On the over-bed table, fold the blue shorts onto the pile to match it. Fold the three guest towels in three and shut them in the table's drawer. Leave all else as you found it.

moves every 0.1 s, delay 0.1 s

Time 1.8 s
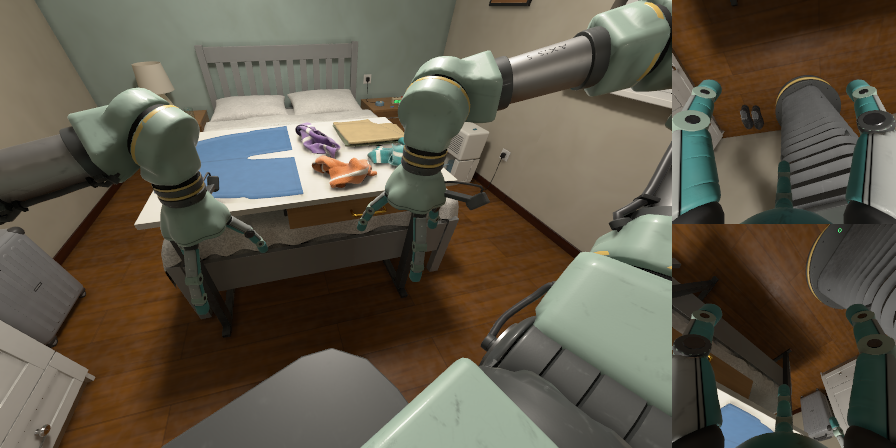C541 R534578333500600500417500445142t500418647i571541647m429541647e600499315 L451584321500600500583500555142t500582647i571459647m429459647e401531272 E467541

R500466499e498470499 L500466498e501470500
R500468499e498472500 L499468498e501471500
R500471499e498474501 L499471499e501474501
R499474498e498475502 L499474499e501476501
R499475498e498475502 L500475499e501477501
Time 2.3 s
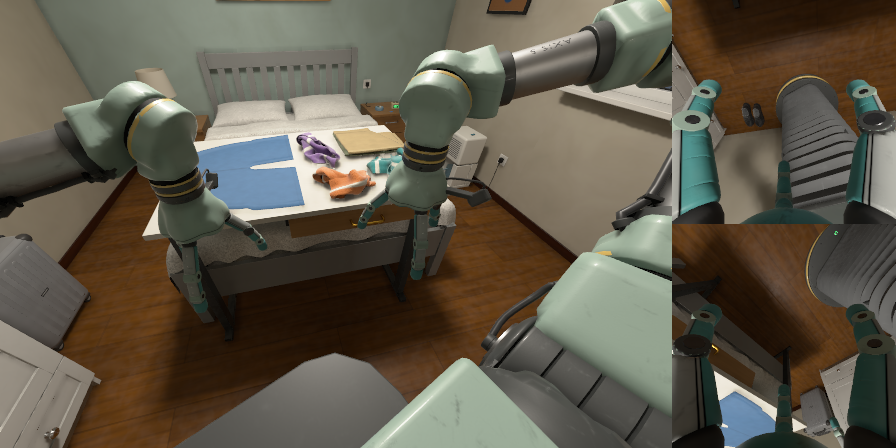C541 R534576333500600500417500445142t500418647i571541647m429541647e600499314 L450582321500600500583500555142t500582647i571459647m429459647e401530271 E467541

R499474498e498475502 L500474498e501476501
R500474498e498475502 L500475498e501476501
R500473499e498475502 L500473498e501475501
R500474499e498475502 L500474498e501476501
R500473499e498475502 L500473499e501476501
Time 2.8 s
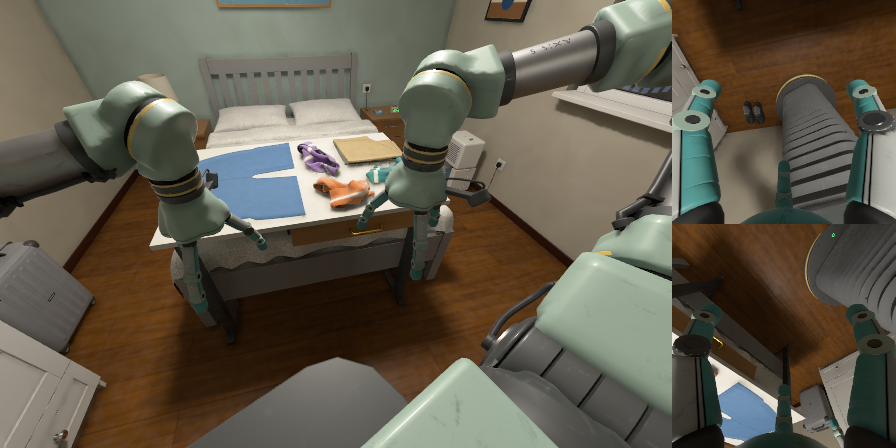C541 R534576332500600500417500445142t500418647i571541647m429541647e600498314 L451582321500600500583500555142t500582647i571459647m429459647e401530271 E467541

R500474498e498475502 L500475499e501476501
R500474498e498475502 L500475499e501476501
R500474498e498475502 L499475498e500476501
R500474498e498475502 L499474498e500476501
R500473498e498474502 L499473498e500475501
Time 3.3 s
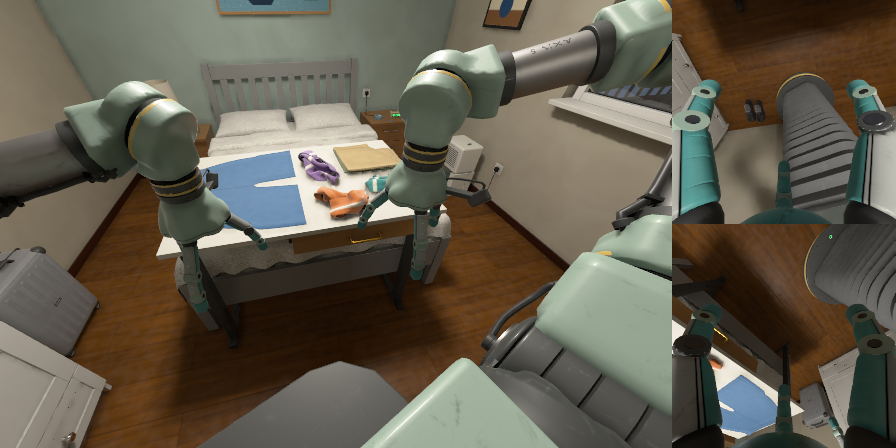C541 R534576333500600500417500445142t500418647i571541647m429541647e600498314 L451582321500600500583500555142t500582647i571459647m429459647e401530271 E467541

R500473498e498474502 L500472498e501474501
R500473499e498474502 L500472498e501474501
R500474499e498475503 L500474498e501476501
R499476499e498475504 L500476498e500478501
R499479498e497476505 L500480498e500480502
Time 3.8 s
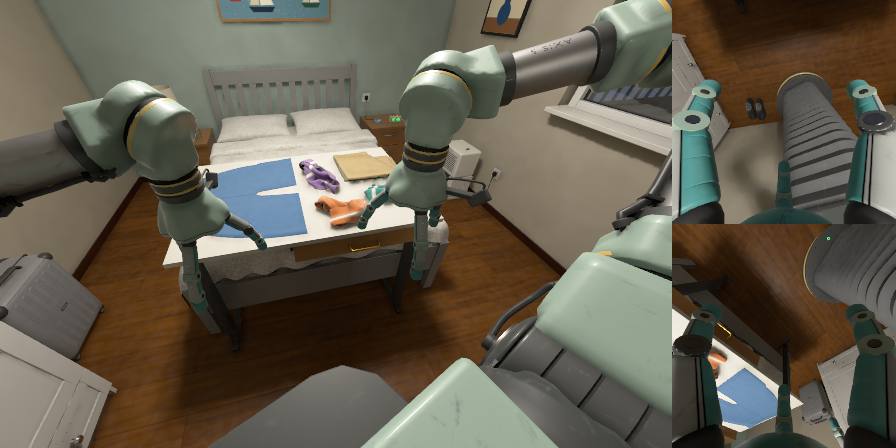C541 R534576333500600500417500445142t500418647i571541647m429541647e600499314 L450582321500600500583500555142t500582647i571459647m429459647e401530271 E467541

R499485498e497482505 L500485498e500485501
hold
R500497498
hold
hold
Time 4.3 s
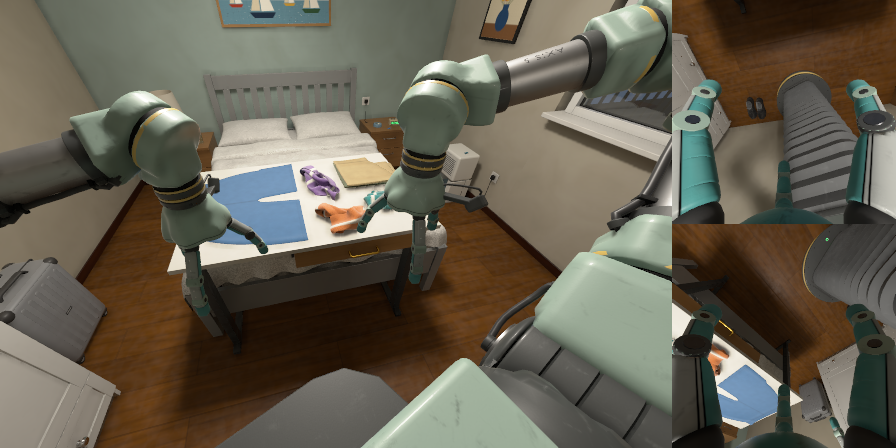C541 R534579333500600500417500445142t500418647i571541647m429541647e600499315 L451584321500600500583500555142t500582647i571459647m429459647e401532272 E467541

hold
hold
L494498491
L488498484
L478498472
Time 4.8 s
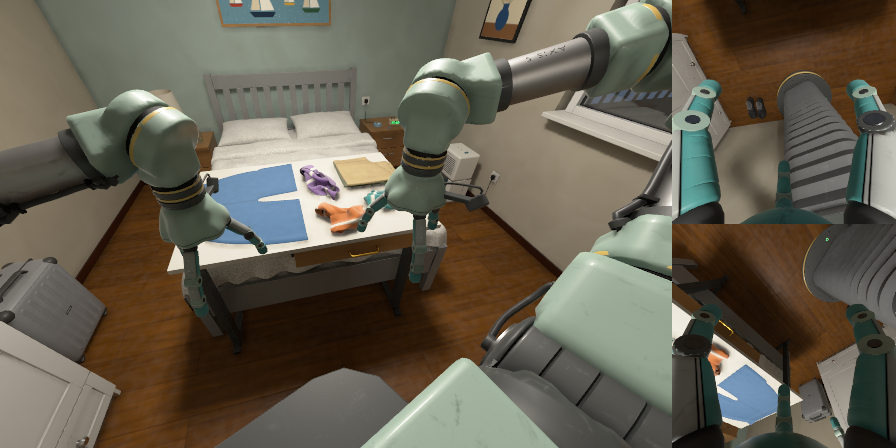C541 R534578332500600500417500445142t500418647i571541647m429541647e600499315 L450584320500600500583500555142t500582647i571459647m429459647e400532271 E467541

L473498464
L468498458
L468498457
L468499458
L469499458
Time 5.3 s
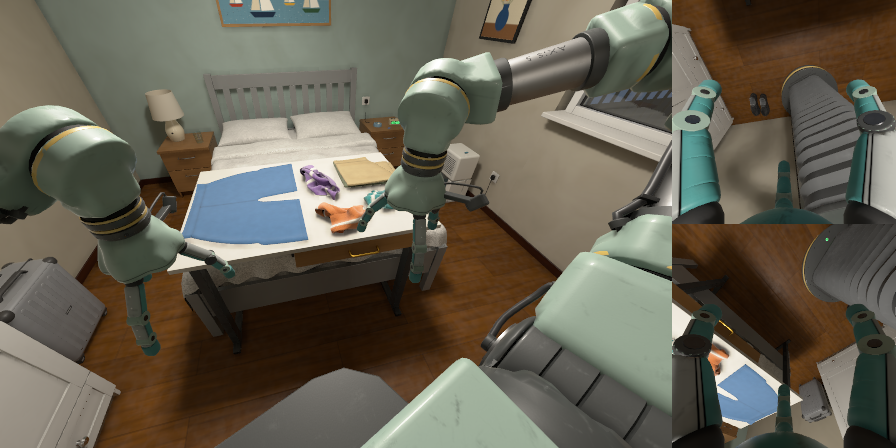C541 R534578332500600500417500445142t500418647i571541647m429541647e600499315 L438584304500600500583500555142t500582647i571459647m429459647e388532259 E467541

L469499458
L468498458
L468499458e475506455
L468499457
L468499457
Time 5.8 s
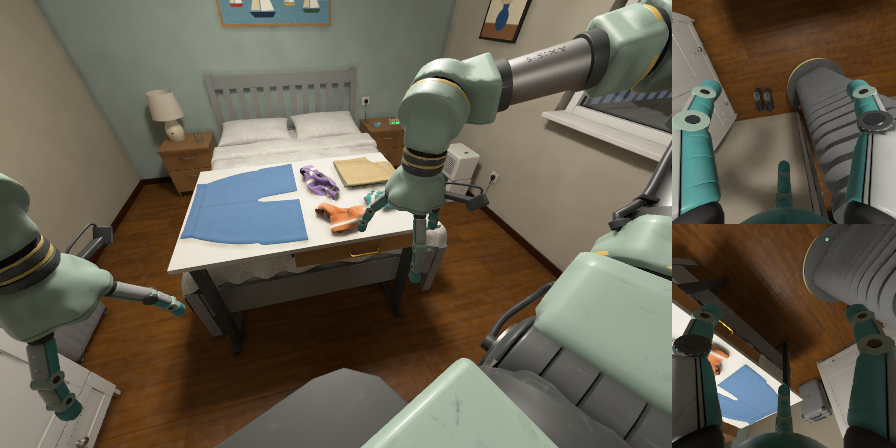C541 R534578333500600500417499445142t500418647i571541647m429541647e600500315 L424584286500600500583500555142t500582647i571459647m429459647e375533240 E467541

L468499458
L468499458
L469499458
L469499458
L469498458
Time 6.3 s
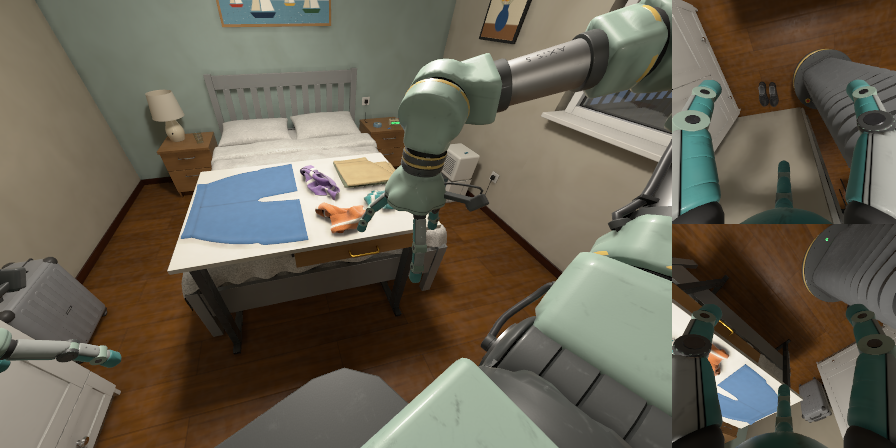C541 R534578333500600500417500445142t500418647i571541647m429541647e600500315 L410584268500600500583500555142t500582647i571459647m429459647e368535216 E467541

L468499458
L468499458
L469499458
L470499459
L474499466
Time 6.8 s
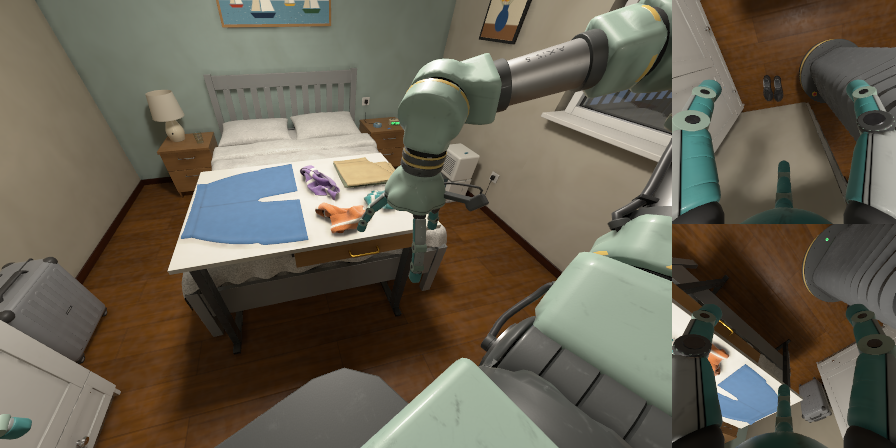C541 R534578333500600500417500445142t500418647i571541647m429541647e600500316 L396584250500600500583500555142t500582647i571459647m429459647e367538190 E467541

L481499474
L489498485
hold
hold
hold
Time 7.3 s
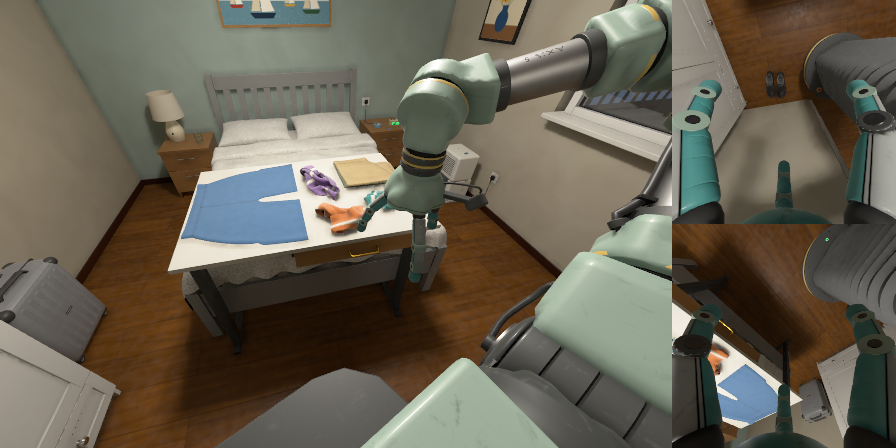C541 R534578333500600500417500445142t500418647i571541647m429541647e600499316 L390584242500600500583500555142t500582647i571459647m429459647e369541177 E467541

L501499499
hold
B503500499
B508500497
B515499494
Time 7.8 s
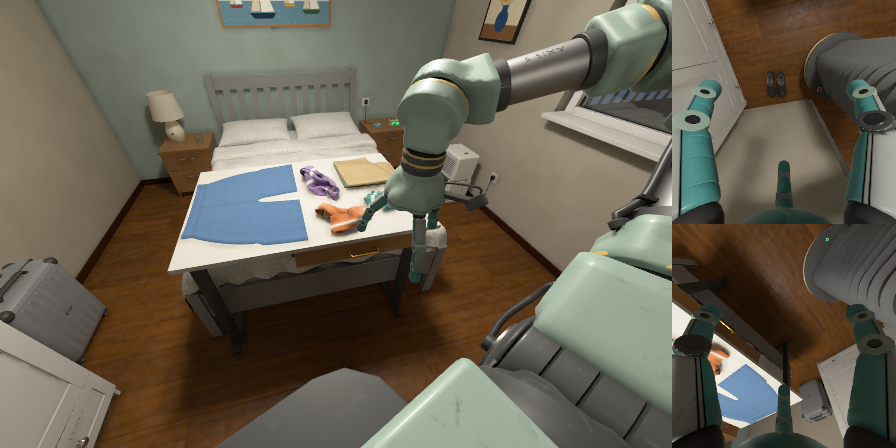C541 R534578333500600500417500445142t500418647i571541647m429541647e600499316 L390584242500600500583500555142t500582647i571459647m429459647e369541177 E467541

B522499491
B529498488
B534498486
B539497484
B544497482
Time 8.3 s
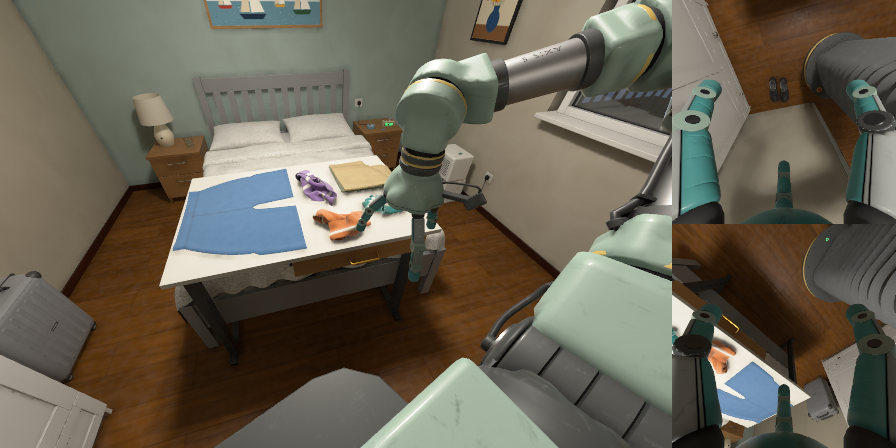C541 R534578333500600500417500445142t500418647i571541647m429541647e600499315 L389584242500600500583500555142t500582647i571459647m429459647e370541175 E467541

B549497480
B553497478
B556496477
B559496476
B561496475
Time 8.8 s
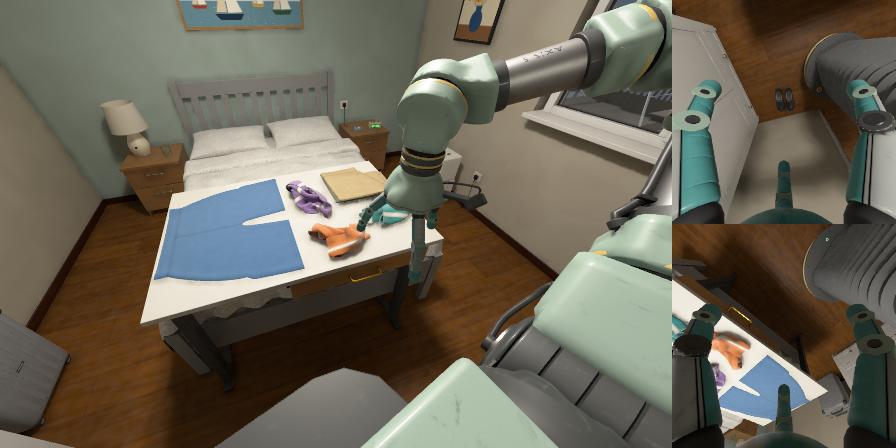C541 R534578333500600500417500445142t500418647i571541647m429541647e601499315 L390584242500600500583500555142t500582647i571459647m429459647e371541174 E467541

B562496474
B563495474
B563495475
B562495475
B560496475
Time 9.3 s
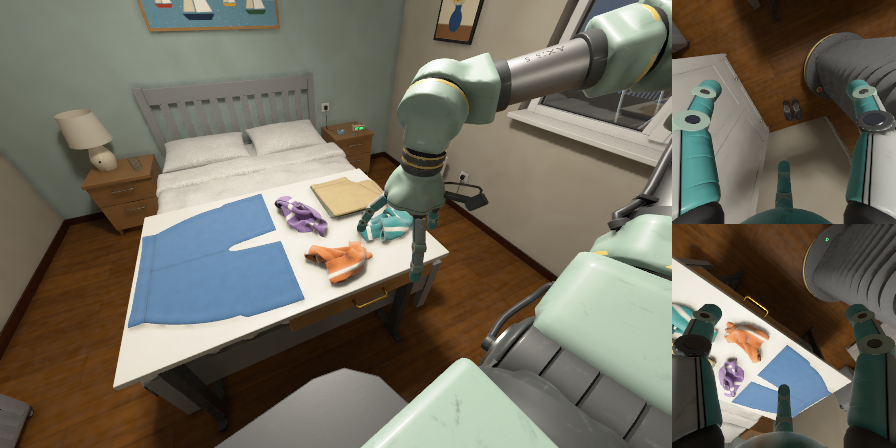C541 R534578333500600500417500445142t500418647i571541647m429541647e601499314 L390584242500600500583500555142t500582647i571459647m429459647e371541173 E467541

B558496476
B555497478
B552497479
B547497480
B543497482
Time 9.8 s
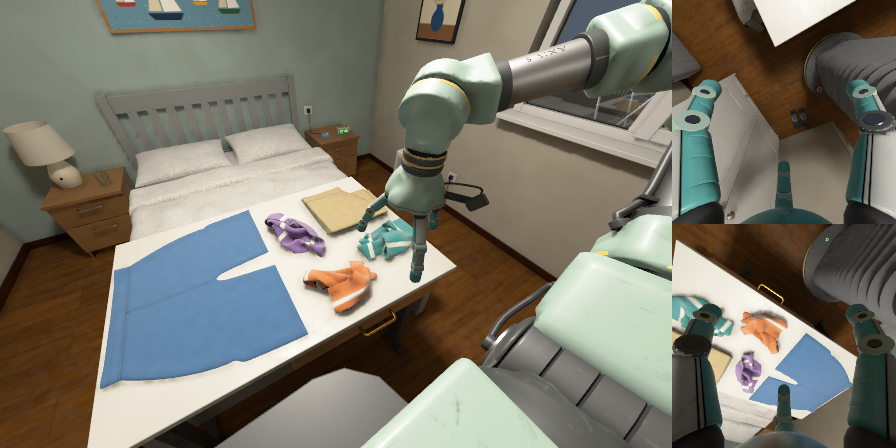C541 R535578333500600500417500445142t500418647i571541647m429541647e601499314 L390584242500600500583500555142t500582647i571459647m429459647e371541173 E467541

B537497485
B532498487
B526498489
B520499492
B513499495
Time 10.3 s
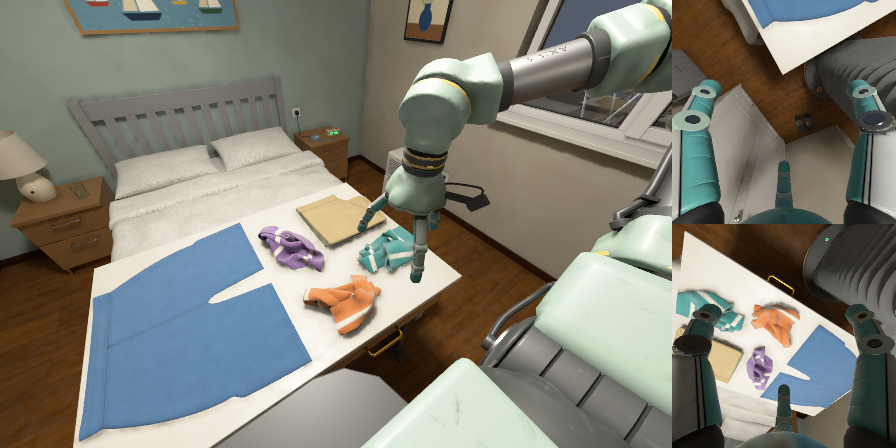C541 R535578332500600500417500445142t500418647i571541647m429541647e601499314 L390584241500600500583500555142t500582647i571459647m429459647e370541174 E467541

B507500498
hold
hold
hold
hold
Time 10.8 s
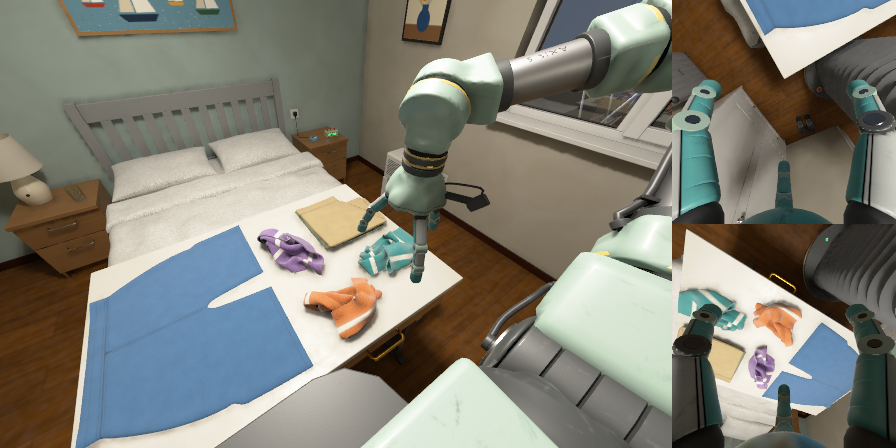C541 R535578333500600500417500445142t500418647i571541647m429541647e600500315 L390584242500600500583500555142t500582647i571459647m429459647e369541176 E467541

hold
hold
hold
hold
hold
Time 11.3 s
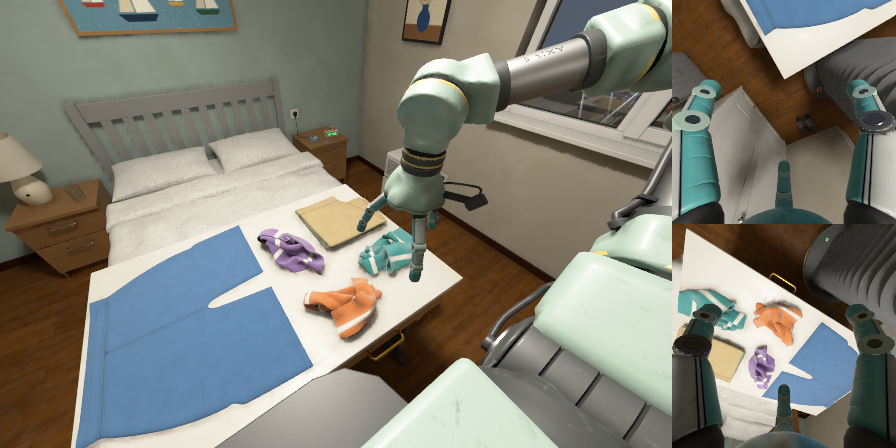C541 R534578333500600500417500445142t500418647i571541647m429541647e600499315 L390584242500600500583500555142t500582647i571459647m429459647e369541176 E467541

E504501
E524507
E554515
E581523
E592526
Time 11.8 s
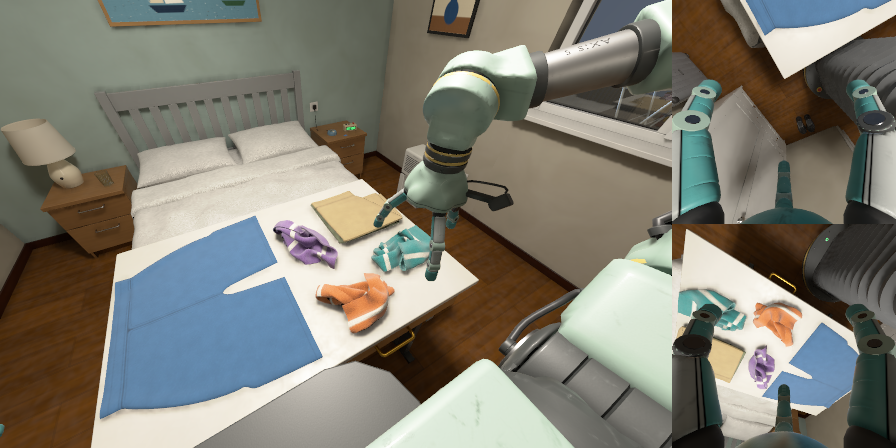C543 R546578329500600500411500455142t500418647i571541647m429541647e609499305 L392584255500600500589500546142t500582647i571459647m429459647e364540193 E473543

E579522
hold
hold
hold
hold
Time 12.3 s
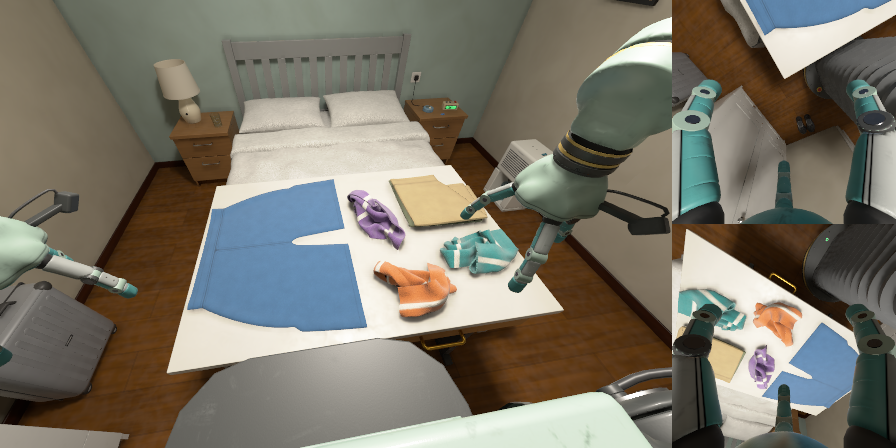C548 R575576312500600500401500485142t500418647i571541647m429541647e628497269 L406582290500600500599500515142t500582647i571459647m429459647e360538239 E492548

hold
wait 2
B501502502
B504512512
B509527526
R495498500 L495501500 B513542540
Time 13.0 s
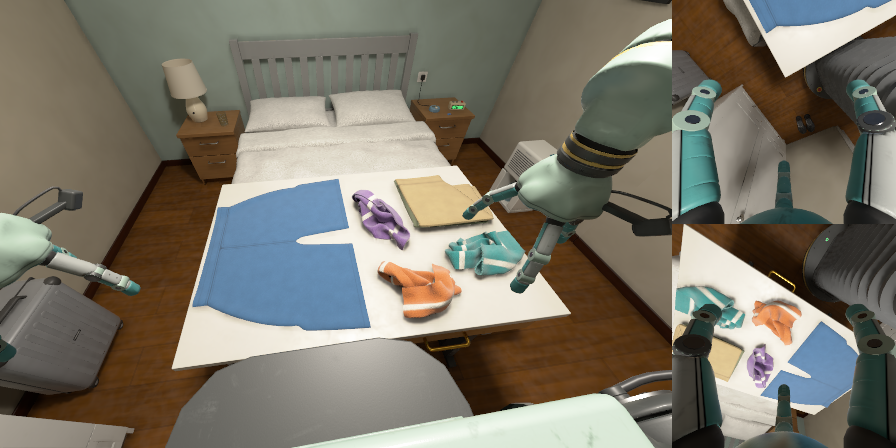C548 R575576312499600500401499485142t500418647i571541647m429541647e627497268 L405581291499600500599501515142t500582647i571459647m429459647e359538242 E492548

B516550548
B516553550
B515548545
B512537535
B507520520
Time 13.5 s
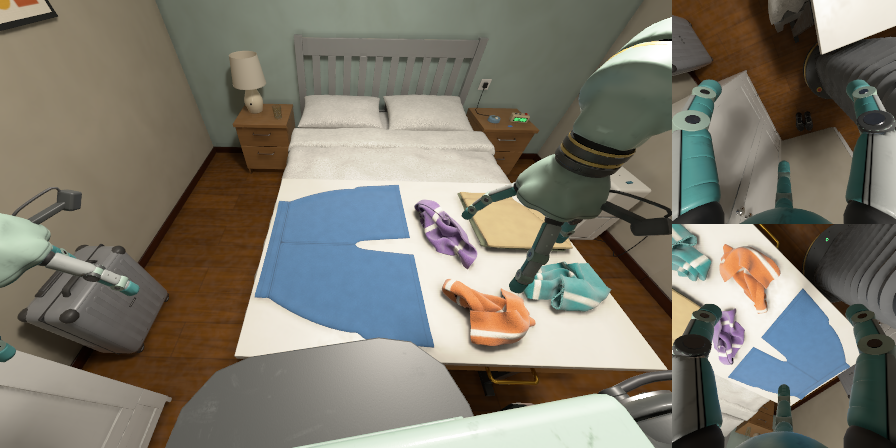C548 R576575312501600499401501485142t500418647i571541647m429541647e634496266 L407583290501600499599499515142t500582647i571459647m429459647e366538240 E492548

hold
hold
hold
hold
hold
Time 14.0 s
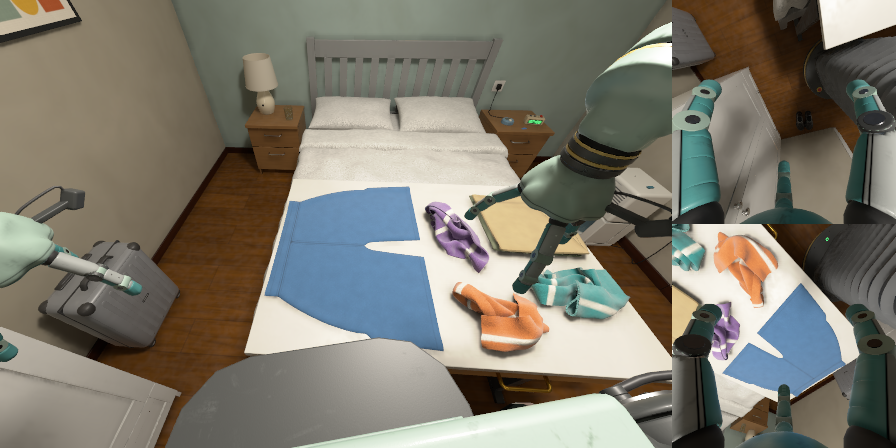C548 R576576312499600500401499485142t500418647i571541647m429541647e626498269 L406581291499600500599501515142t500582647i571459647m429459647e358538241 E492548

hold
hold
hold
hold
hold
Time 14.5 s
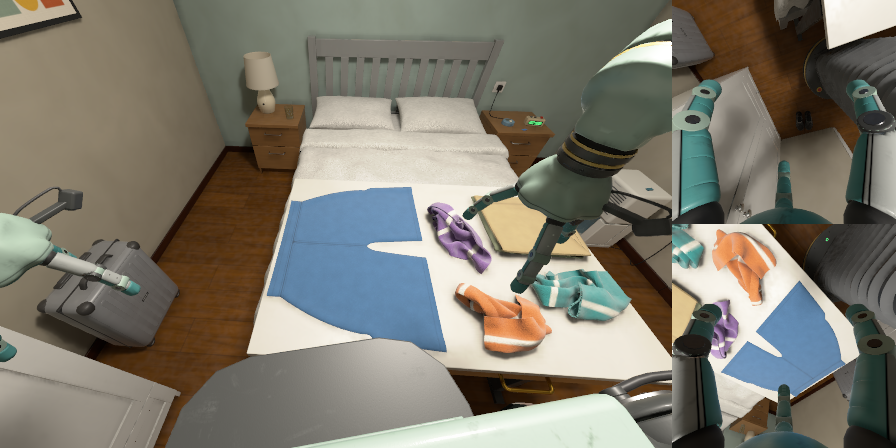C548 R576576312500600500401500485142t500418647i571541647m429541647e629497269 L406582291500600500599500515142t500582647i571459647m429459647e361538240 E492548

hold
hold
hold
R500498501501500501500
R503497503502500502500
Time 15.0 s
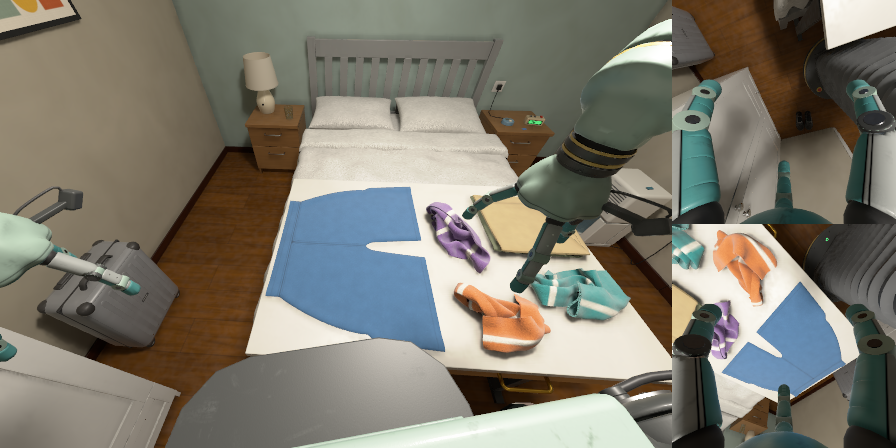C548 R576576312500600500401500485142t500418647i571541647m429541647e628497269 L406582291500600500599500515142t500582647i571459647m429459647e360538240 E492548

R507496508503501504500
R510495512504501506500
R513494516506501508500e513515489
R516493520507501510500e516519486
R518493523509501511500e517523485
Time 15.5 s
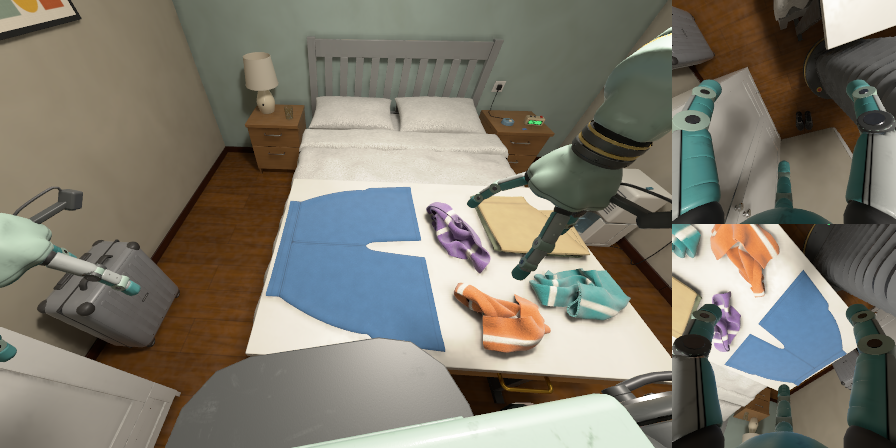C548 R579574318492599506401492486142t500418647i571541647m429541647e632501266 L406582291500600500599500515142t500582647i571459647m429459647e360538240 E492548

R521494526510500513500e519530485
R524495528511500514500e520535486
R527496531512499514500
R529499533513499514500
R529503536514498514500
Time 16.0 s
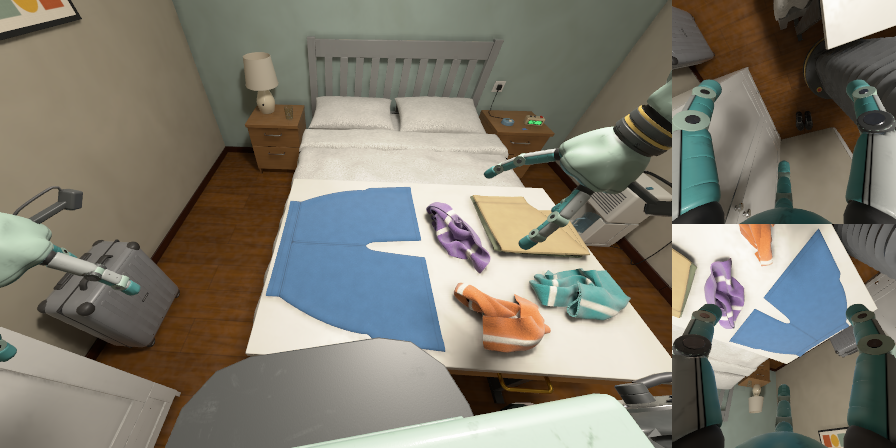C548 R588572331471594521405474483142t500418647i571541647m429541647e640515259 L406582291500600500599500515142t500582647i571459647m429459647e360538240 E492548

R528508538515497515500
R525512540516496514500e510557507
R520517543517494513500e506559514
R513521545517493511500e500560522
R504524549517492510500e495559531
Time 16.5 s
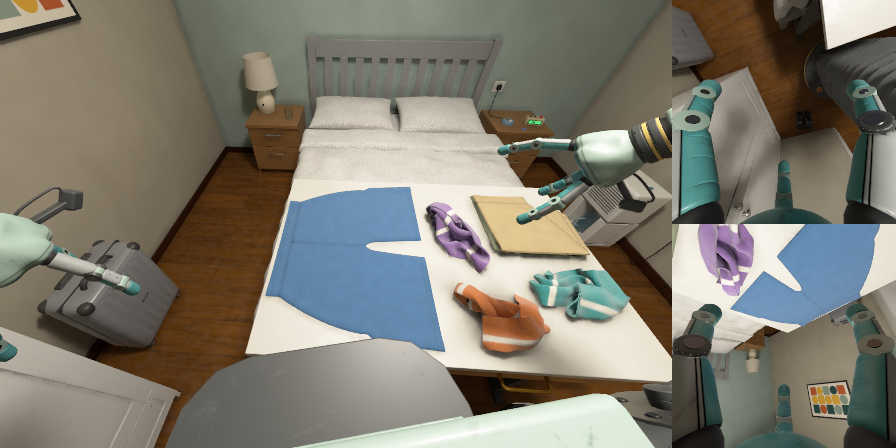C548 R598576350450578538414460470142t500418647i571541647m429541647e646538259 L406582291500600500599500515142t500582647i571459647m429459647e360538240 E492548

R495525552517491508500e489555538
R484524556517489506500e482549546
R474523559518487503500e476541553
R463519560518486500500e470533558
R455514561519485497500e464525561
